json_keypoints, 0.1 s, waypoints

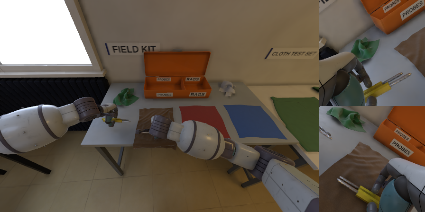R 586 19 826, -1 1 -100, 100 2 -1, 12, tips 24 35 134, 26 78 135, 9 56 79. L 639 281 874, 0 0 -100, -100 1 0, 12, tips 24 -35 133, 26 -78 136, 9 -56 79. Base. Head 0 45. Camera 197 0 1446, 71 0 -71, 0 -100 0
{"right": {"points": [586.4, 18.6, 946.4, 570.0, 19.1, 826.5, 601.5, 19.7, 826.3], "thumb": [23.9, 34.8, 133.6], "index": [26.2, 77.7, 135.5], "middle": [8.6, 55.7, 78.6]}, "left": {"points": [639.7, 281.0, 994.1, 623.5, 280.8, 874.1, 655.0, 280.6, 874.0], "thumb": [24.0, -35.1, 133.4], "index": [26.1, -77.9, 135.5], "middle": [8.5, -56.1, 78.8]}, "base": [0.0, 0.0, 0.000], "head": [0.001, 0.786]}

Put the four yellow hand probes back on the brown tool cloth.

{"right": {"points": [585.9, 19.0, 945.4, 575.7, 19.2, 825.4, 595.7, 19.3, 825.4], "thumb": [24.4, 39.9, 132.1], "index": [27.1, 71.2, 132.6], "middle": [8.6, 56.0, 79.3]}, "left": {"points": [639.6, 281.0, 994.3, 629.1, 280.8, 874.3, 649.1, 280.6, 874.3], "thumb": [24.0, -39.3, 132.2], "index": [27.1, -71.3, 132.5], "middle": [8.5, -56.2, 78.7]}, "base": [0.3, -0.1, 0.000], "head": [0.006, 0.777]}
